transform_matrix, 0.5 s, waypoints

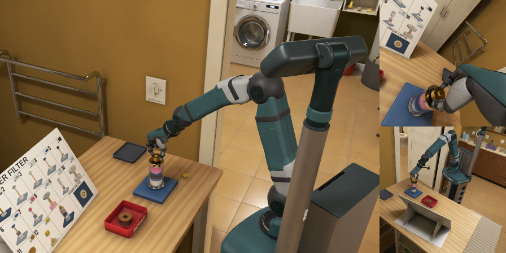R 588 76 165, 0 0 -100, 99 12 0, 17, tips 15 25 124, 15 69 125, 6 45 63. Base. Camera -398 858 1020, 62 -60 -50, -67 -74 5
matrix: -0.117 0.993 -0.002 0.588 0.993 0.117 -0.003 0.076 -0.003 -0.002 -1.000 0.165; gripper: 0.017; thumb: 0.015 0.025 0.124; index: 0.015 0.069 0.125; middle: 0.006 0.045 0.063
base: 0.000 0.000 0.000

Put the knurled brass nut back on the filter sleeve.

matrix: -0.118 0.993 -0.002 0.588 0.993 0.118 -0.002 0.076 -0.002 -0.002 -1.000 0.165; gripper: 0.057; thumb: 0.015 -0.003 0.124; index: 0.015 0.097 0.125; middle: 0.006 0.043 0.071
